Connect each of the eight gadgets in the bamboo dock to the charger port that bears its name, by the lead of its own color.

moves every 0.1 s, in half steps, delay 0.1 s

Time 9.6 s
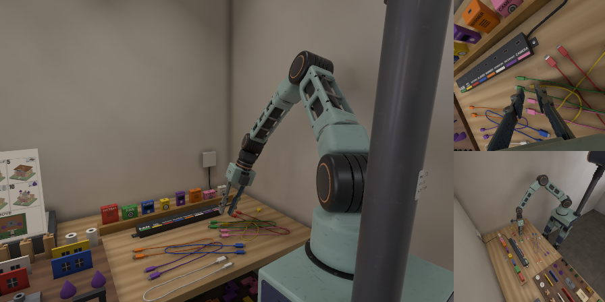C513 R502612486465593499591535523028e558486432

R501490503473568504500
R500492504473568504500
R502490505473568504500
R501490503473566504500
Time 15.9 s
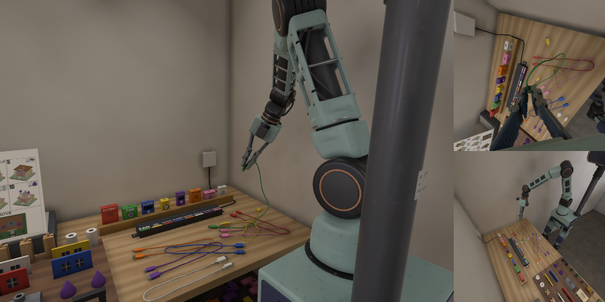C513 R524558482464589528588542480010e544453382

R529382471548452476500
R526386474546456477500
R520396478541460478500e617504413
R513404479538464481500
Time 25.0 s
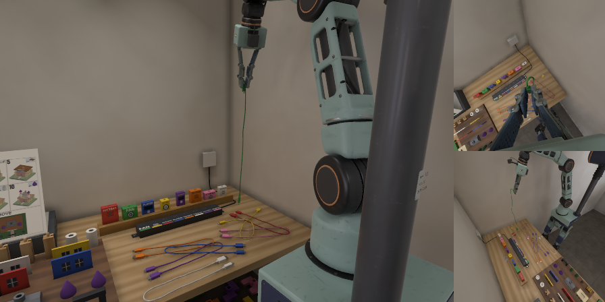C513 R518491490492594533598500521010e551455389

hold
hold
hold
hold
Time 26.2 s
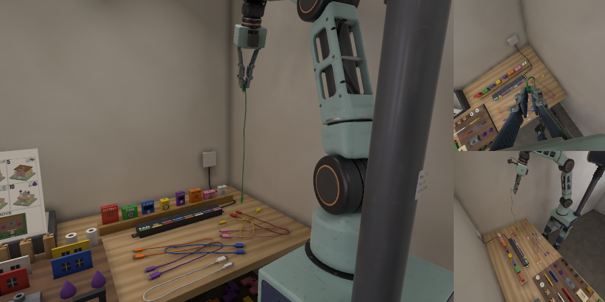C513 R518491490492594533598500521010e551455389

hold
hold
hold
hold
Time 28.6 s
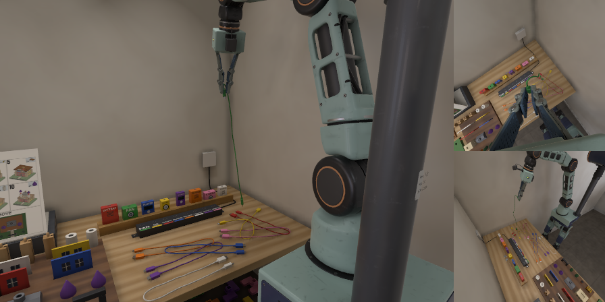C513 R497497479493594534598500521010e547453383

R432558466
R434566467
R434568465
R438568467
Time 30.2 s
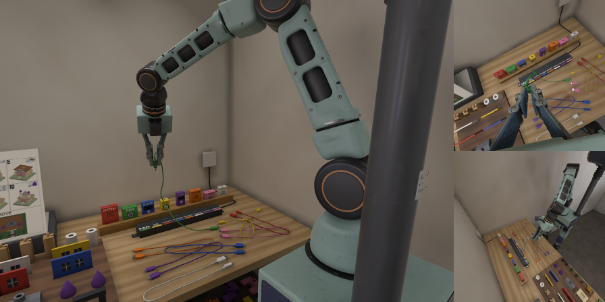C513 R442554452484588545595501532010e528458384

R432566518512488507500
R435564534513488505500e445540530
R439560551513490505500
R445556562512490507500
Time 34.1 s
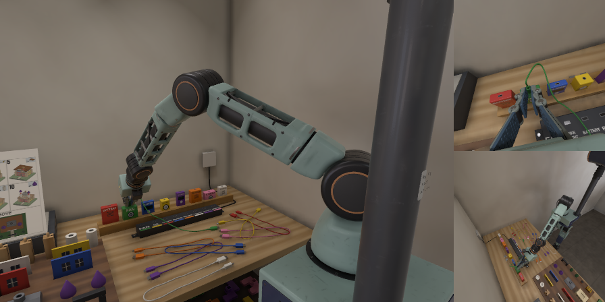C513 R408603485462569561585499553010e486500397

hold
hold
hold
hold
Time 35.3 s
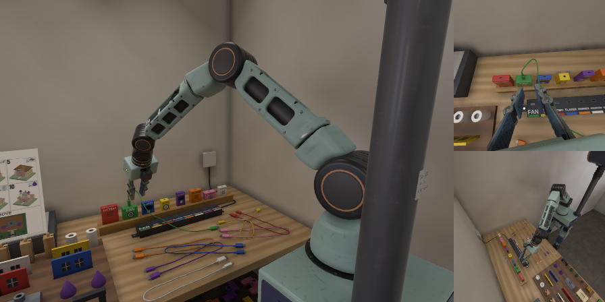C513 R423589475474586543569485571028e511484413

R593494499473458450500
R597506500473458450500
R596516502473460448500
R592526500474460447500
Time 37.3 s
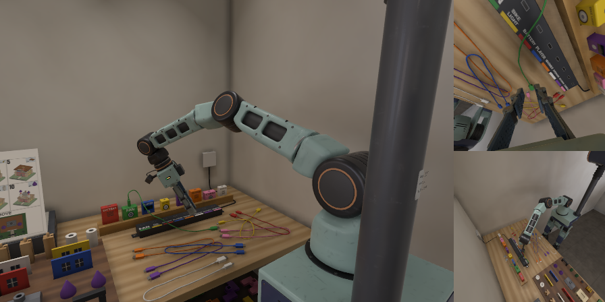C513 R469605475548588507487500599028e505513428

R559544504504486474500
R554548504505486472500
R543550504506486474500
R530550501506490481500
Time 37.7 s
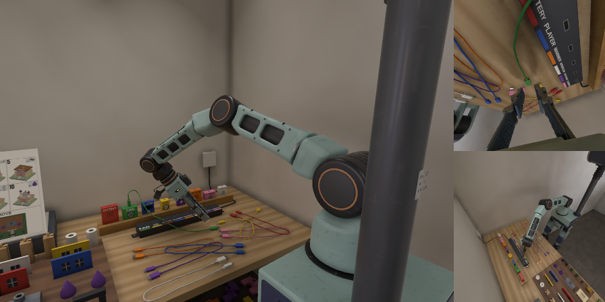C513 R482615477563576516476500597028e502518427

R521544502503494488500
R510532502
R506522502
R502512501
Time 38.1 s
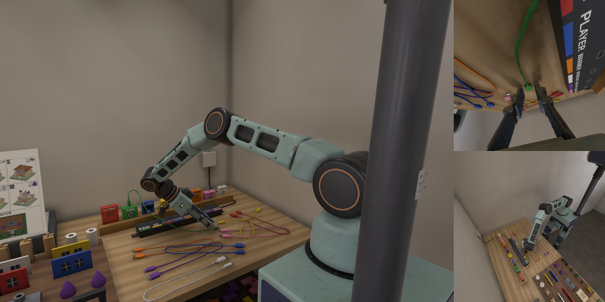C513 R485623477568570520472500596028e500524427

R500504500500500500472
hold
hold
hold
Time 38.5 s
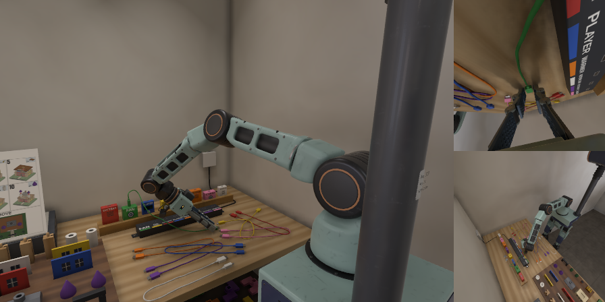C513 R486624477569570520472500596017e500524427

hold
hold
R491484501501508509500
R480464503501516518500
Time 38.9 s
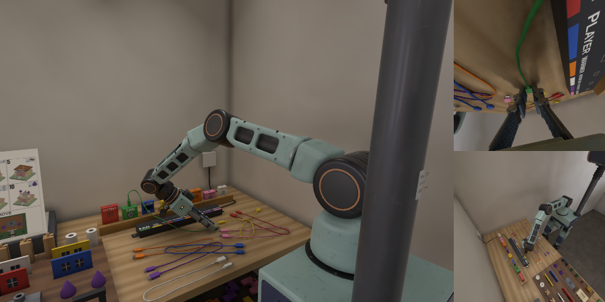C513 R486624477568570520472500596016e500523427

R464444503501528529500e531462514
R451438500500536537500
R436438498501540546500
R429444493501542552500
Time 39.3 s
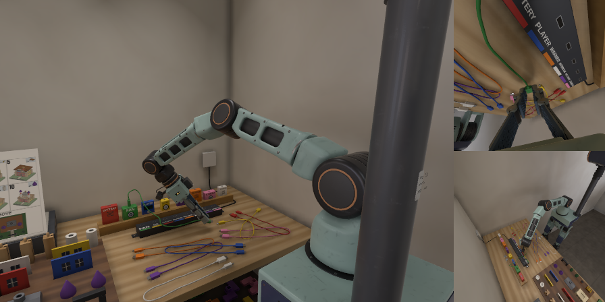C513 R478614477556582509491495599016e505517429

R426452490504540555500
R425458487507538557500
R425464483512536556500
R424468480516536556500
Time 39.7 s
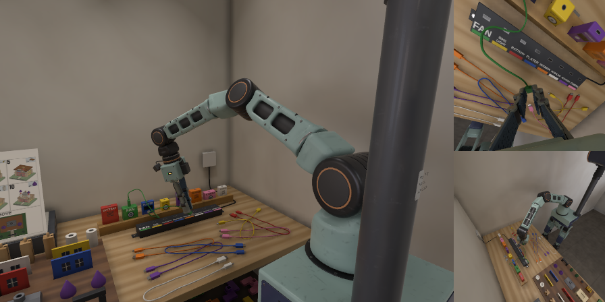C513 R463603475521598501523495597016e517503431

R423476478522534554500e547424474
R422482475527534552500e525428460
R423490476529536546500
R428498475530536542500
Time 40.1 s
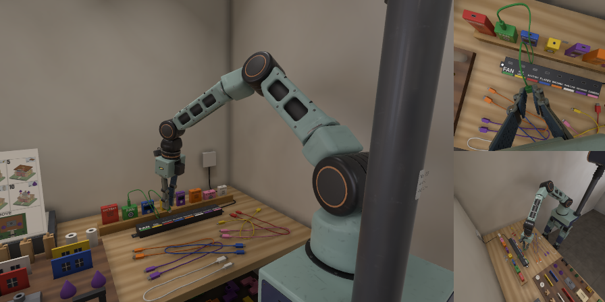C513 R444597470480596519553494585016e524483421

R444504484524528531500
R462508491518520520500e438486434
R474514500512516513500e439500441
R478518502510514513500e426506427
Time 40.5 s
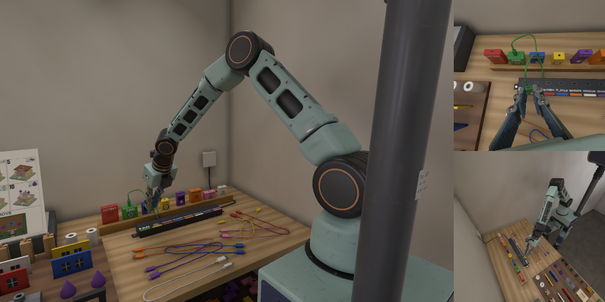C513 R434598468467587538568494573016e514479409

R477516499512514513500e413512409
R477516499512516513500e401526387
R478520502512518513500
R479524509514520514500
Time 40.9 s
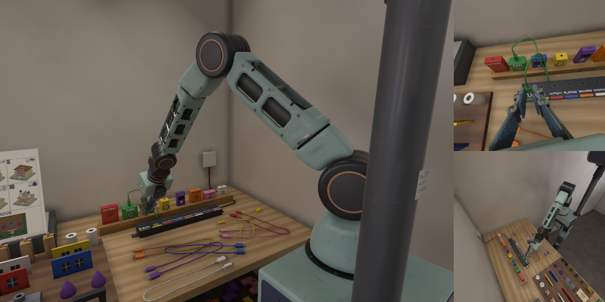C513 R429602468463580547576496565016e497482392

R480524513516520515500
R484522513513514510500
R491522512509508506500
R499518508
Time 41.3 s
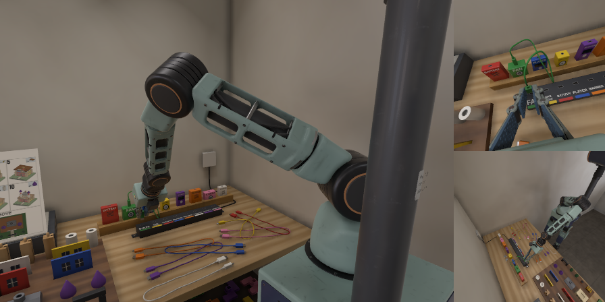C513 R425607470463572559584499554016e478498368

R501510503
R502504501
hold
hold
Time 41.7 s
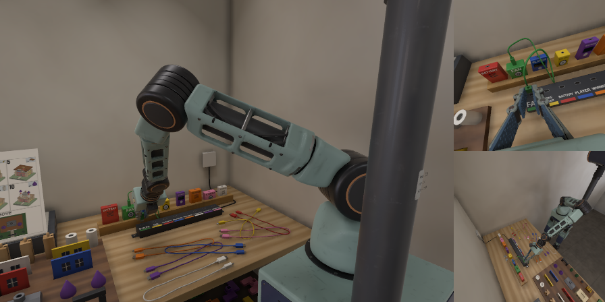C513 R425610471463570561585499553016e476503366

hold
hold
R500508500
R502518501
R502520501
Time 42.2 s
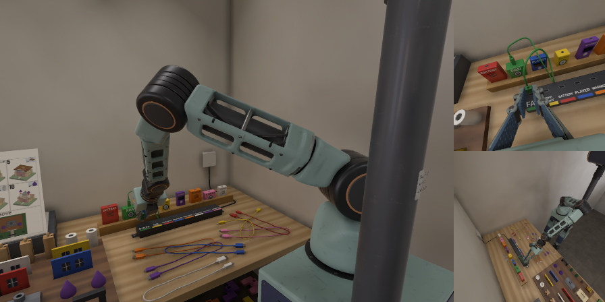C513 R425611471463571560585499553016e475504366

R500516500
R499516497
R501522496
R504532495499500497500
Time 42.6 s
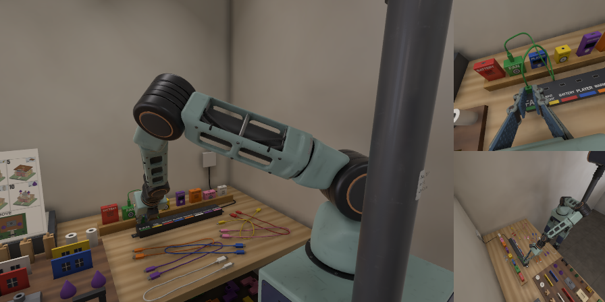C513 R425614471463570561585499553016e473508365

R505540493
R505536493
hold
hold
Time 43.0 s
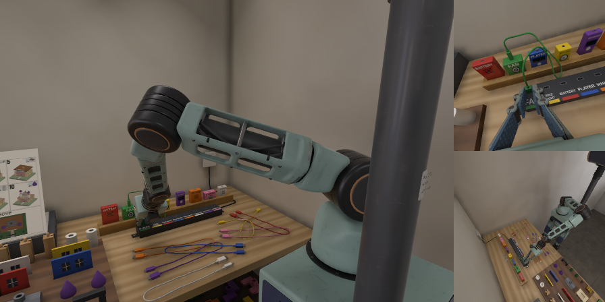C513 R425615470462568562585499553016e472512362

R501514498
R499498502
R499494502
R499494502
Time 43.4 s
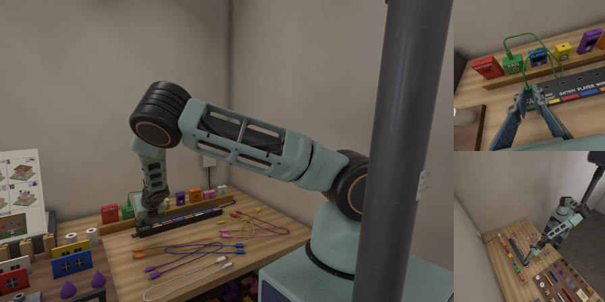C513 R425615471464571561585498553016e474507367

hold
hold
R500498500
R500500500502500501512
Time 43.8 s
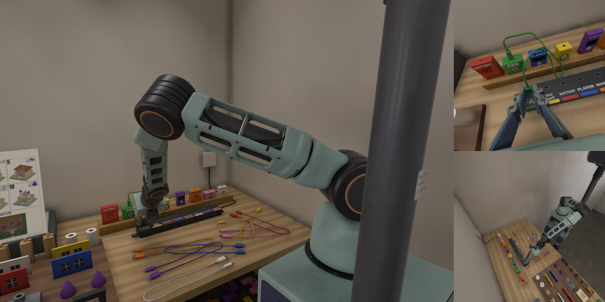C513 R425615471464571560585498553016e474507367

hold
hold
R500502500
hold
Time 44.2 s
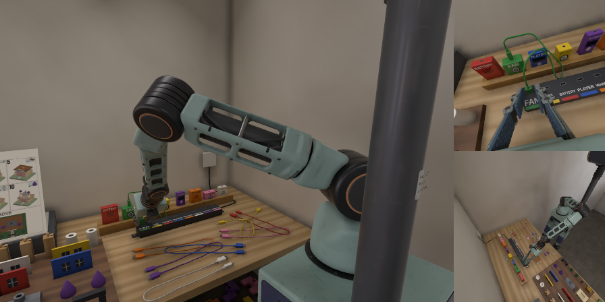C513 R425615471464571561585498553028e474507366

hold
R508486486
R519468475497502501500
R534450468485514505500
R551446471474528507500
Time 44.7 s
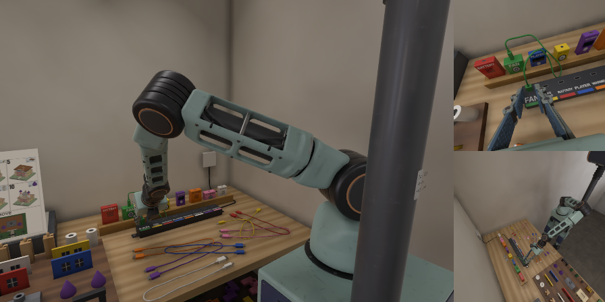C513 R426612468464571560585499553028e475504364

R563448488467534508500
R569456506464536509500
R574460521464538509500e627422628
R578466527461540510500e619448612
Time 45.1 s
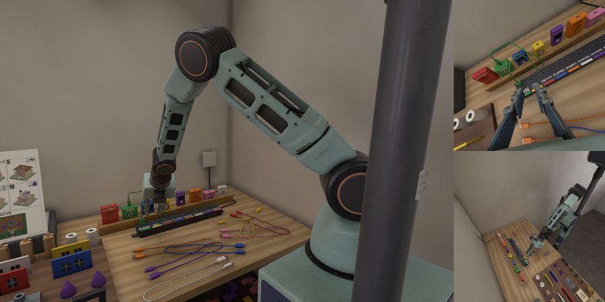C513 R441601465473582550595516526028e501476388

R582472531459540512500e610466596
R592478539456544513500e604482585
R603484545452548513500e605494583
R605486549448550516500e601506581
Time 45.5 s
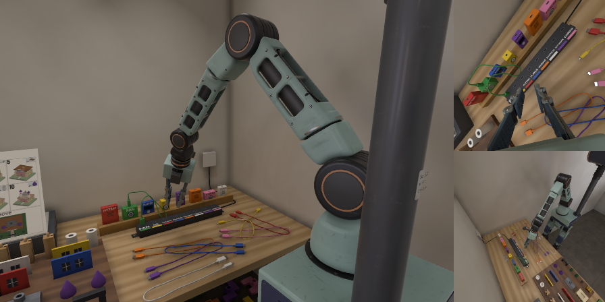C513 R457595471478591534597525494028e517471402

R608492552448550516500e594516577
R611500551448552516500e586528571
R613506552451552515500e578538568
R611514551451550515500
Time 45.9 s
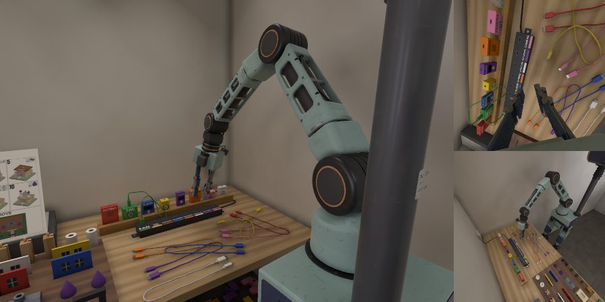C513 R483594483474597504580523444028e541476422

R607522549451550515500
R593532542456546513500
R572538531466536510500
R543536517478524506500
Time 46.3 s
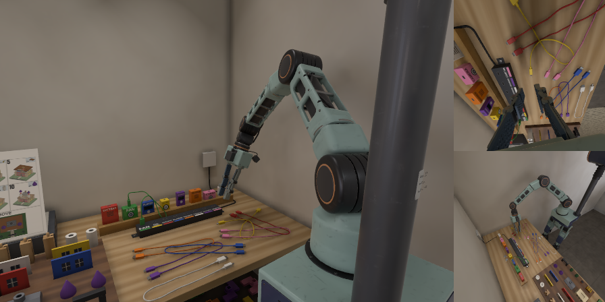C513 R504599493462591483553506415028e554490435

R519530507488514504500
R506520502
R502510501498502499500
R500504500
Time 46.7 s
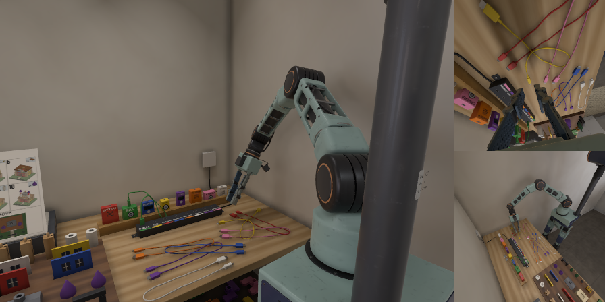C513 R508604494458588479545500411028e556495438

hold
hold
hold
R491514496497500507500
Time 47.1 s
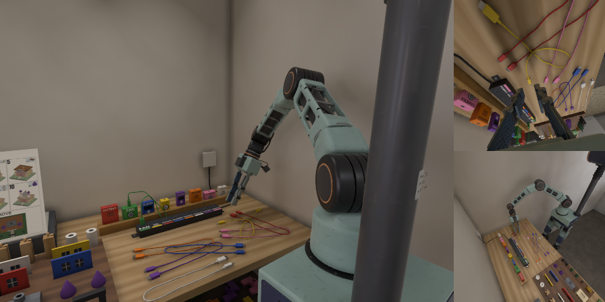C513 R508605494458588479545499411028e555495438

R480530490493500517500
R475544486488500523500
R475548488487500527500
R480550490488500525500
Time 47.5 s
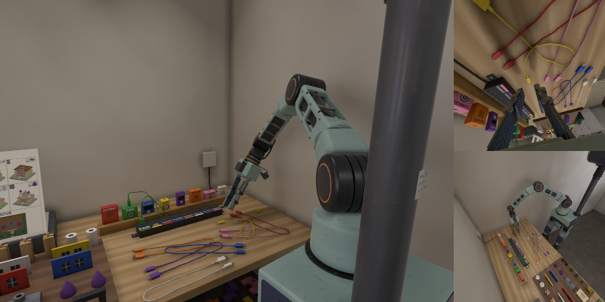C513 R504612492448581473545499411028e560506443

R486548492489500522500
R488542493492500514500
R491538494
R494526498499502502500
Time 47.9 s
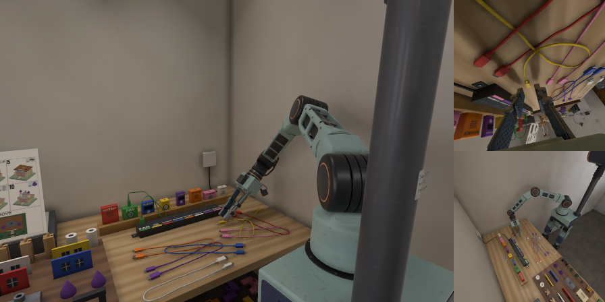C513 R501622490438571467545499411028e563518447

R498516499
hold
hold
hold
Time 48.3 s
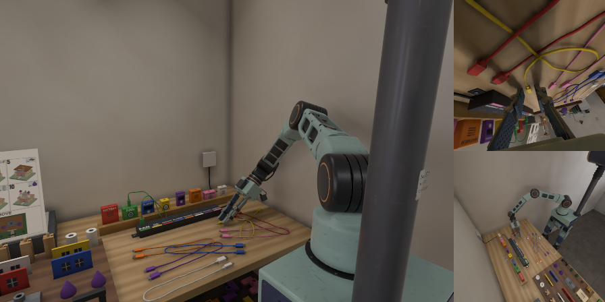C513 R500624490437570468545499410028e563519447

R500504500501500498472
hold
hold
hold
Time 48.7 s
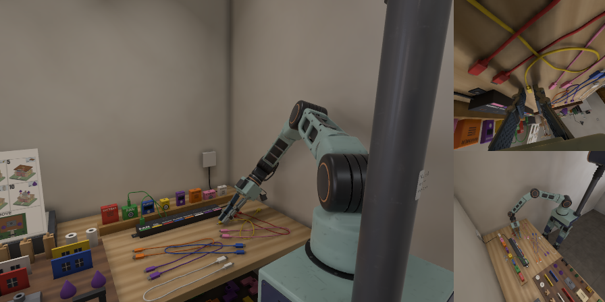C513 R500624490437571469544500410015e563519447

hold
hold
hold
hold
R494482500508492497500
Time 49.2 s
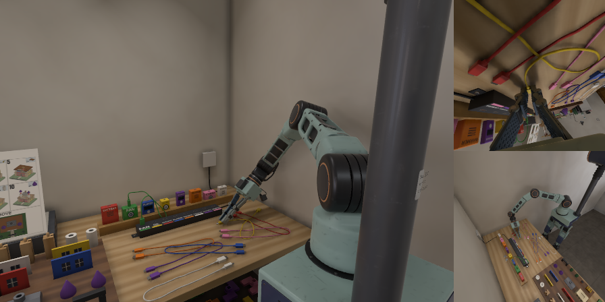C513 R500624490437571469544500410010e563519447

R484462502517486494500
R467440506530476490500
R456432508541468488500
R440424510549462485500e451410461
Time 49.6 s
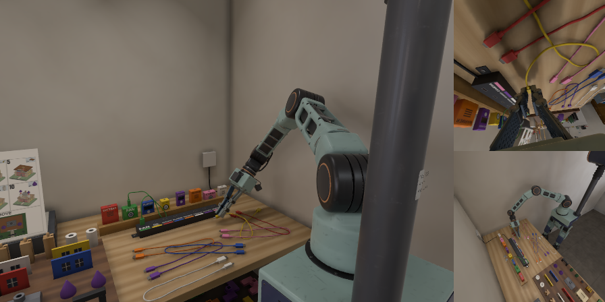C513 R495615491444579473556512418010e559510445

R430424509554458483500
R423426510558454484500
R417434508558454484500
R418440506556456484500
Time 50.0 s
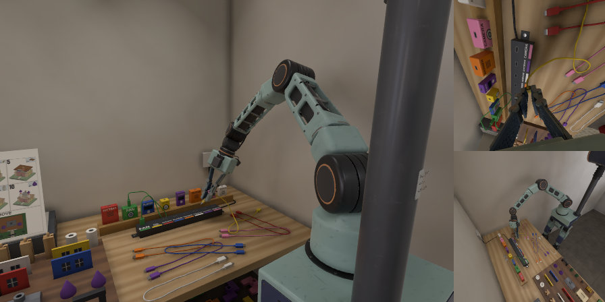C513 R478598494462592496583533455010e544488432

R413446506556456484500
R413454506558458484500
R413462508558458484500
R415476513558458484500
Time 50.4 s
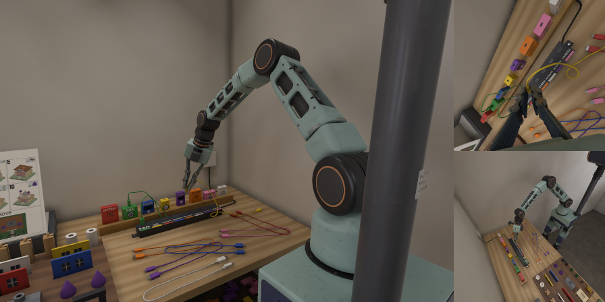C513 R461589495469593522594533494010e533480423

R417494519558456484500
R425518526558456484500
R437536529555458486500
R455546525546466488500
